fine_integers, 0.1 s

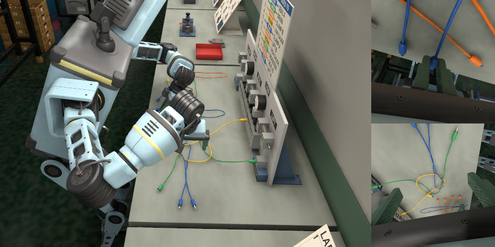R 406 -342 239, 0 34 -94, -100 1 0, 110. L 299 138 39, -50 -9 -86, 17 -99 0, 13. Base. Camera 393 -1113 912, 1 80 -60, 100 0 2
40600,-34232,23911,-20288,20428,3575,10965,29933,13792,3855,29775,2511,-8136,1253,0,0,0

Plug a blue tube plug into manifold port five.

40608,-34236,23894,-20288,20430,3573,10965,32337,13798,6126,28673,6024,-7836,0,0,21,0
